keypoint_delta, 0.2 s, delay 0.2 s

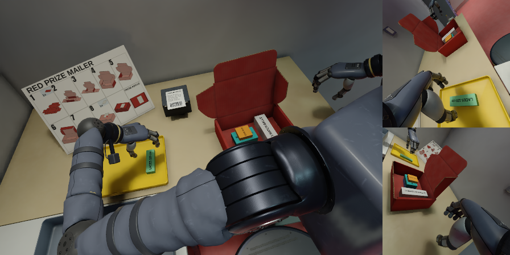R 398 593 630, -22 97 13, -83 -25 49, 52, tips 14 14 125, 21 80 126, 4 81 125, -13 81 121, -27 83 110. L -248 645 485, -5 99 13, -86 3 -51, 66, tips 15 -7 125, 23 -90 125, 6 -86 126, -10 -40 66, -22 -39 59. Base. Camera 739, -10 75 66, 99 13 0

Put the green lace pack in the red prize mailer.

R500500501496499501504502497t500501500i500500500m500500500r500500500l500500500 L498488495510495544501501475t500492500i500512500m500508500r500500499l500500500 B500500500
